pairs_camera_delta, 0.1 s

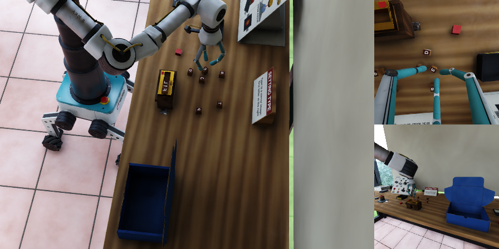R 79 -240 1865, -2 49 87, 67 -64 37, 33, tips 0 -38 199, 13 8 199, -13 8 199. Base. Camera 1568, 2 -49 -87

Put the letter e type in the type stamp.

position x=+1 y=+0 z=+2 rotation rx=+0.0 ry=+0.5 rz=+0.3 grip=+1 thumb thumb_x=+0 thumb_y=-1 thumb_z=-1 index index_x=+0 index_y=+0 index_z=+0 middle middle_x=+0 middle_y=+0 middle_z=+0 | base forward=+0 left=+0 turn_left=+0.0
